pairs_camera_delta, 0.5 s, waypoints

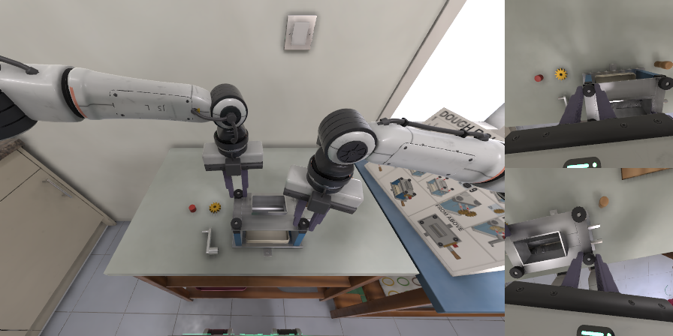R 130 136 421, 0 70 72, 94 24 -24, 27. L -41 69 484, 1 68 73, 100 -4 3, 26. Base. Head 0 46. Camera 526, 0 -70 -72

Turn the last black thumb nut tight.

R: position x=+0 y=-1 z=-2 rotation rx=-0.1 ry=+0.3 rz=+0.3 grip=+15 | L: position x=+0 y=-2 z=-3 rotation rx=+0.1 ry=+0.6 rz=+0.5 grip=+11 | base forward=+0 left=+0 turn_left=+0.0 | head pan=-0.1 tilt=+0.0
